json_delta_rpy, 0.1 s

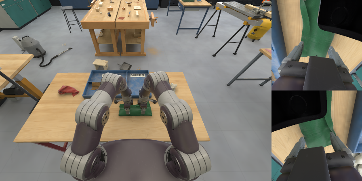R 468 -60 845, 1 0 -100, 100 1 1, 88. L 468 67 846, 0 0 -100, -100 -1 0, 88. Base. Head 0 52. Camera 19 0 1675, 61 0 -79, 0 -100 0

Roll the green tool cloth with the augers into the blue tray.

{"right": {"position": {"x": -5.3, "y": 0.6, "z": -1.8}}, "left": {"position": {"x": -6.0, "y": -0.6, "z": -2.8}, "rotation": {"roll": 0.0, "pitch": -0.2, "yaw": 0.0}}}
